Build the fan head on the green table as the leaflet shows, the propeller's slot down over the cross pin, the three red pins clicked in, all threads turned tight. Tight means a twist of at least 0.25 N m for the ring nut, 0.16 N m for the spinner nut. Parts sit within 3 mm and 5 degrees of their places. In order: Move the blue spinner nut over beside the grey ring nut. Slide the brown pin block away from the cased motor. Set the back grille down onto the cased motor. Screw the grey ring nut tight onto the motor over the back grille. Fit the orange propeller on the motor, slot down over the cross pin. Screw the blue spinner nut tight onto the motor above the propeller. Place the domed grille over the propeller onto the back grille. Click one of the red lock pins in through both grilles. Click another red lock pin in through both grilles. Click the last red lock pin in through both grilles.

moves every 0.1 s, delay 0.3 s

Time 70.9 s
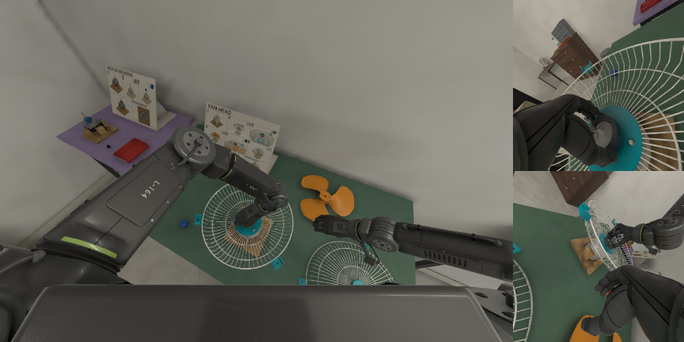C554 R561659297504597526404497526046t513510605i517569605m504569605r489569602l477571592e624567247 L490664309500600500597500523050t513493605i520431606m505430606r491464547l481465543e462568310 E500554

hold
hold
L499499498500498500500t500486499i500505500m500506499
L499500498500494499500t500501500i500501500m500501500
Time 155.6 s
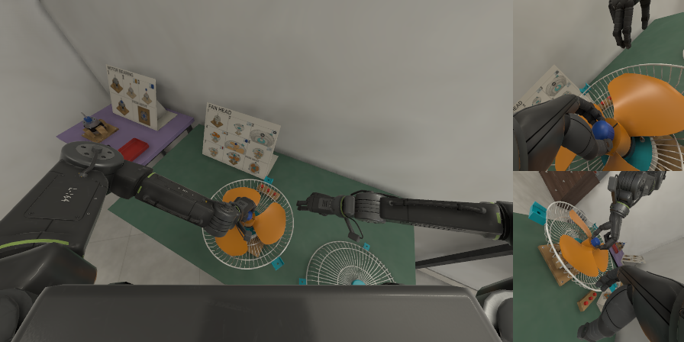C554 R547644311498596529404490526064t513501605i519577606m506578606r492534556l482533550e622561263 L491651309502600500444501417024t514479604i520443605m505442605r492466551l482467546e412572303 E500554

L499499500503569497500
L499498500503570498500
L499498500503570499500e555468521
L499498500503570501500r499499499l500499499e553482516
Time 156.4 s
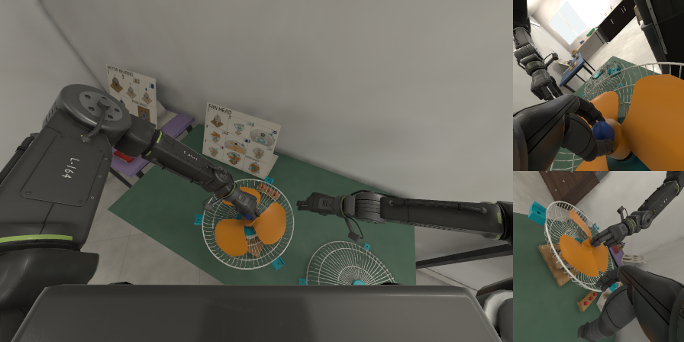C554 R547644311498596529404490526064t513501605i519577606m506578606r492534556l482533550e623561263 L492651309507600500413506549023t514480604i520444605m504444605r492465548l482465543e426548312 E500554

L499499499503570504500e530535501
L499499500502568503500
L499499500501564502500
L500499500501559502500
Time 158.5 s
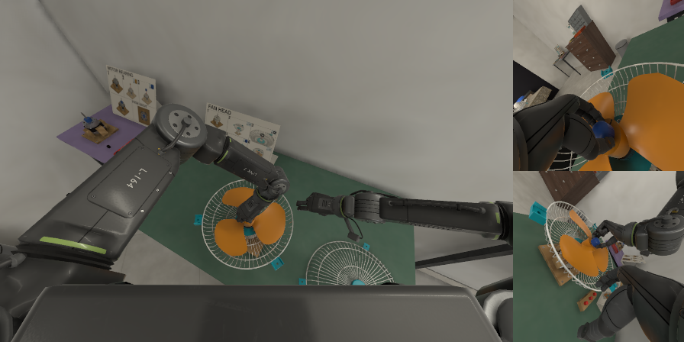C554 R547644311498596529404490526064t513501605i519577606m506578606r492534556l482533550e622561263 L491651309500600499588501548023t518479604i519443605m504444605r491464547l482465542e459558313 E500554

L499499498500511500500
Li499511496m501515493
hold
hold
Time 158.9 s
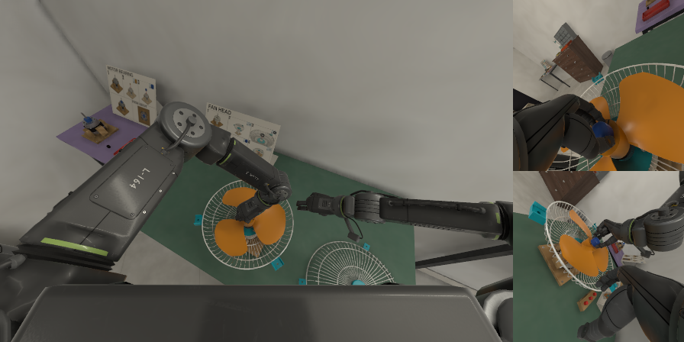C554 R547644311498596529404490526064t513501605i519577606m506578606r492534556l482533550e622561263 L491651310499600500596501529021t518477604i520445605m504443605r491464547l482465542e462556312 E500554

L500499495500500500500t493478492i499507498m500511496
L500499495500499500500t496493498i500502499m500504499
L500499495500497499500t500501500i500499500m500499500
L500499496500494499500t499501500i500499500m500499500
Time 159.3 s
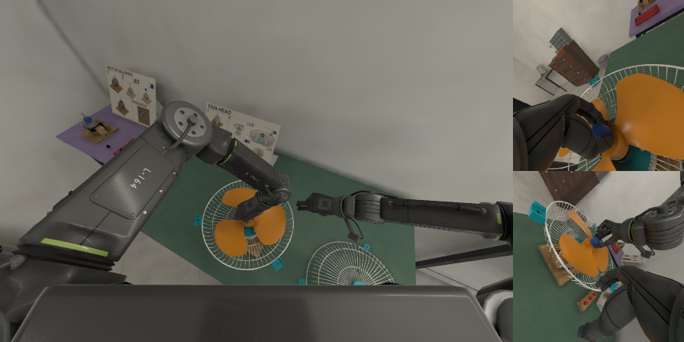C554 R547644310498596529404490526064t513501605i519577606m506578606r492534556l482533550e622561262 L491651309499600500597501525020t517477604i520446604m505443605r491464547l482465542e462556312 E500554

L500499497500485499500t498502500i499499500m500498500
L500499497500473500500t497502500i499498500m500498500
L500499498500458500500t496506500i499494500m500495500r500501501l500500501
L499500498500446500500t494506500i499493500m500495500
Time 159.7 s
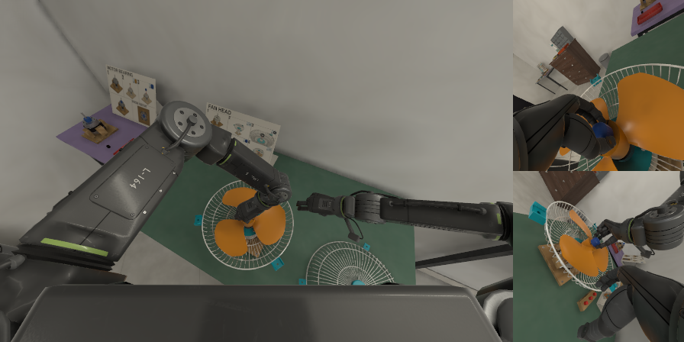C554 R547644310498596529404490526064t513501605i519577606m506578606r492534556l482533550e622561262 L491651309500600500596500527024t520479604i521444604m505441605r491464547l482465542e462556312 E500554

L499500499500438500500t494506500i500493500m500497500r500501504l500501503
L498500499500435499500t496502500i500497501l501502505
L498500500500433499500r500501506l500501504
L499499500500433499500l500500502
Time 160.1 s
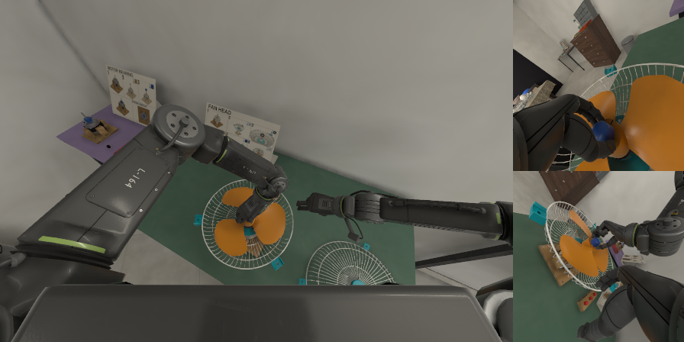C554 R547644311498596529404490526064t513501605i519577606m506578606r492534556l482533550e622561263 L491651309500600500579500562034t516484604i520439605m505437605r492465547l481465543e457559313 E500554

L499499499499432499500t500499500i500501500r500501504l500500501e443512494
L499499499499436499500r500500502l500500501
L498499499499453499500
L499499500499473499500r500500501l500500501
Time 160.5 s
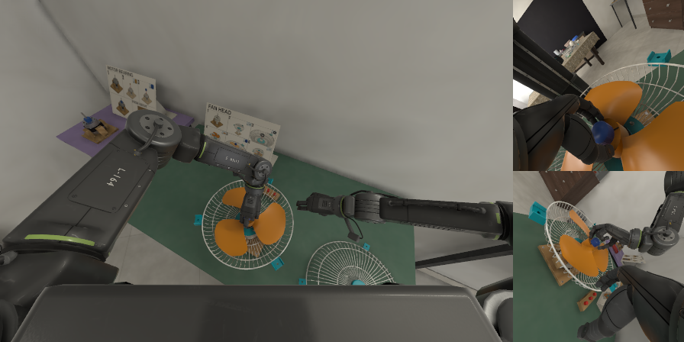C554 R547644311498596529404490526064t513501605i519577606m506578606r492534556l482533550e622561263 L491651309500600501518499598038t512486604i520435606m505436605r492466553l482466547e443562313 E500554

hold
L500499499
L500499499500498500500l501500501
hold
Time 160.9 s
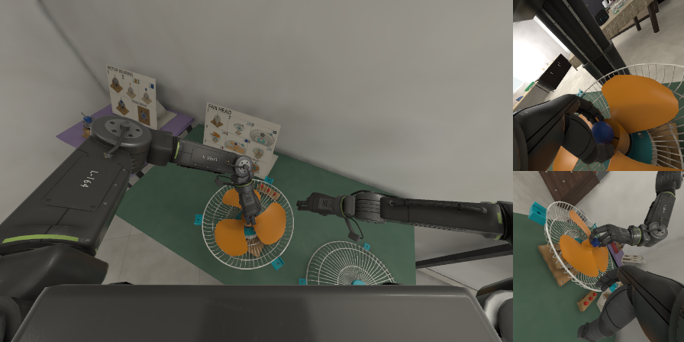C554 R547644311498596529404490526064t513501605i519577606m506578606r492534556l482533550e622561263 L491651309500600500463500593037t513486604i520436605m505436605r492466555l481466548e430563311 E500554

hold
Ll500501501
Lt500498500i500503500m500503500
Lt500495500i500505500m500505500
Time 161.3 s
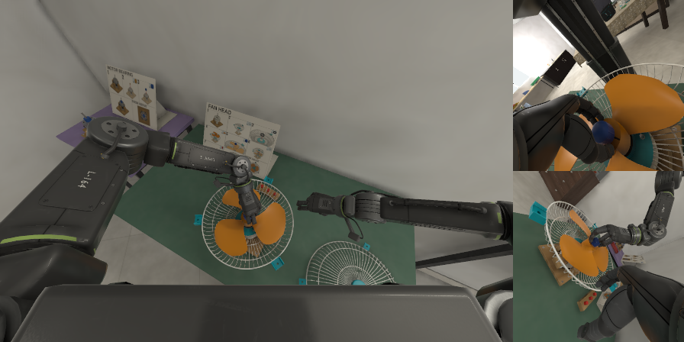C554 R547644311498596529404490526064t513501605i519577606m506578606r492534556l482533550e622561263 L491651309500600500459500591037t513486604i520436605m505436605r492466556l482466550e428563311 E500554

Li500505500m500505500
Lt500496500i500505500m500505500
Lt500497500i500505500m500505500
Lt500501500i500501500m500503500
Lt501490498i499505499m500505498r500500499l500500499
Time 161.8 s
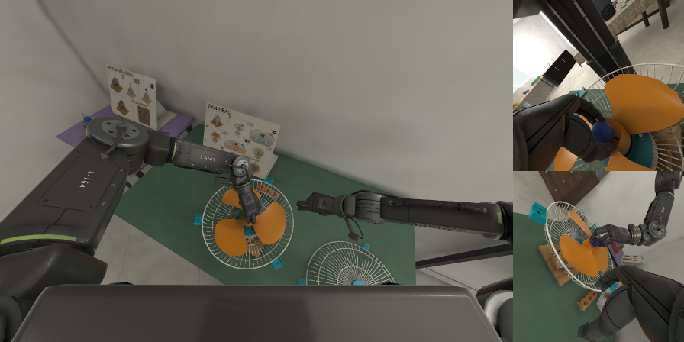C554 R547644311498596529404490526064t513501605i519577606m506578606r492534556l482533550e622561263 L491651309500600500459500591030t513482604i520440605m505440605r492466556l482467550e428563311 E500554

Lt502478494i499511497m500510496r500500497l501500498
Lt503469489i498515495m500514494
Ll501499498
Lt502470488i498517494m499516493r500500498l501500498
Lr500500498
Lr500500498l500500498
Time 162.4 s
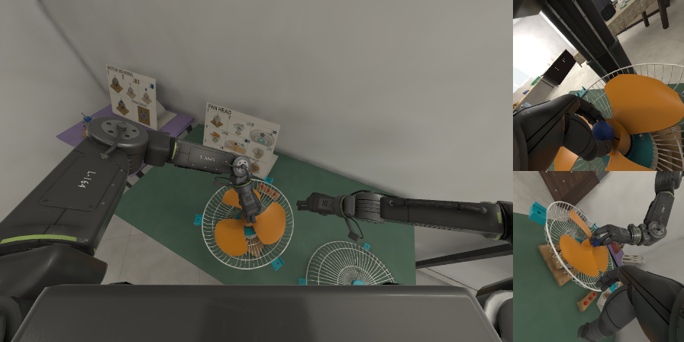C554 R547644311498596529404490526064t513501605i519577606m506578606r492534556l482533550e622561263 L491651309500600500459500591024t513479604i520443605m505442605r492466554l482467549e428563311 E500554

Lr500500498l500500498
hold
Lr500500498l500500498
L499500499500502500500
L499500499500511500500
L499499499500521500500r500499498l500499499
L499499499500528500500
L499500499500532500500
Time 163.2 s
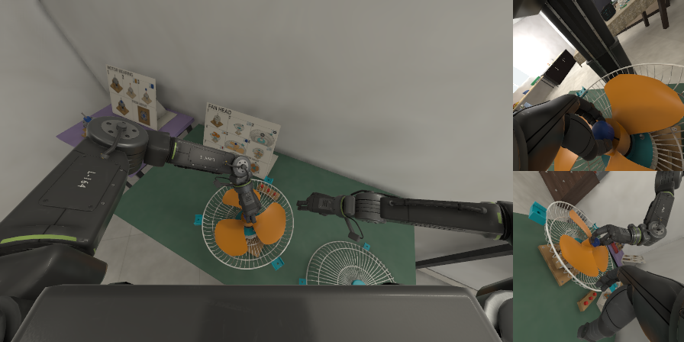C554 R547644311498596529404490526064t513501605i519577606m506578606r492534556l482533550e622561263 L491651309500600500459500591023t513479604i520443605m505443605r492467549l482467544e428563311 E500554

L498500499500533500500
L497499499500532500500t496470488m501513494r499499499l500499499
L496499499500524500500
Lt492471488m501511495
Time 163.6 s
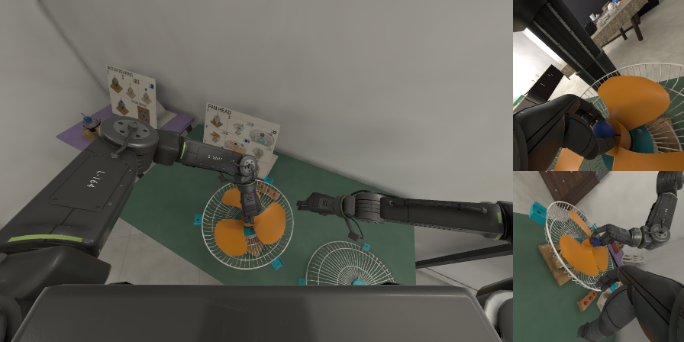C554 R547644311498596529404490526064t513501605i519577606m506578606r492534556l482533550e622561263 L491651309500600500484500599023t518479604i520442605m504445605r492466548l482466543e434564312 E500554

hold
Lt489471488r500499500
hold
Lt488471488m502512495
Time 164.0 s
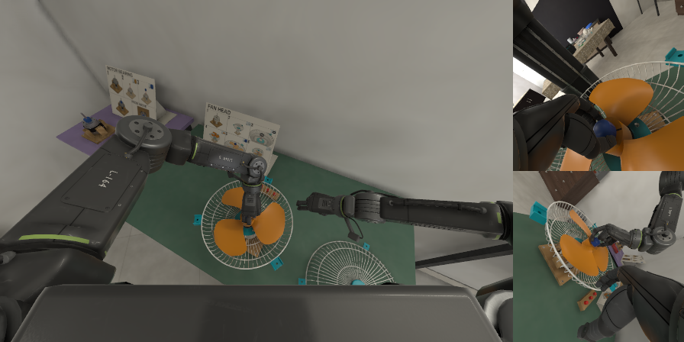C554 R546644311498596529404490526064t513501605i519577606m506578606r492534556l482533550e621561263 L491651309500600499511501599022t521479604i519442605m504446605r491465547l482465543e439564313 E500554

L497500499501503501500
L497500499501509500500
L496500499501516500500t488471488
L496500499500521500500
L496500500500522501500t487471487
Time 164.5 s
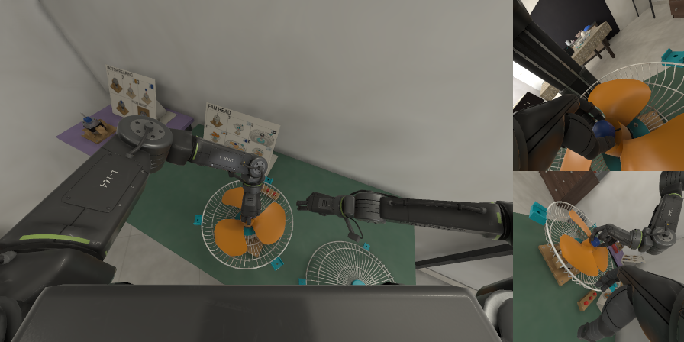C554 R546644311498596529404490526064t513501605i519577606m506578606r492534556l482533550e621561263 L491651309500600499513501599022t519478604i520442605m504445605r491464547l482465543e440564313 E500554

L499499499500517500500t488471487i498515495
hold
hold
hold
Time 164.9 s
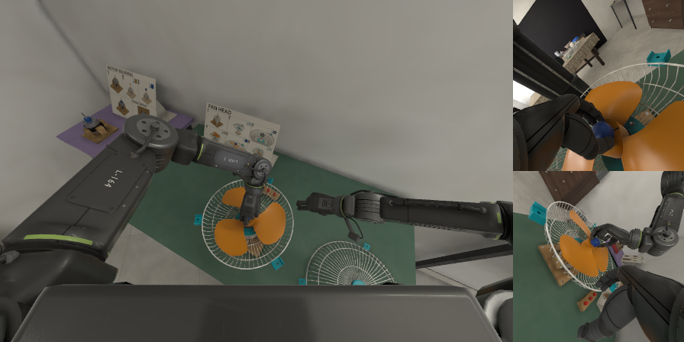C554 R547644311498596529404490526064t513501605i519577606m506578606r492534556l482533550e622561263 L491651309501600499531501595022t517478604i520444605m505444605r491464547l482465543e444564313 E500554

hold
Lt492477492i499511497m500511496
Lt496492498i500504499m500504499
Lt500501500i500499500m500499500
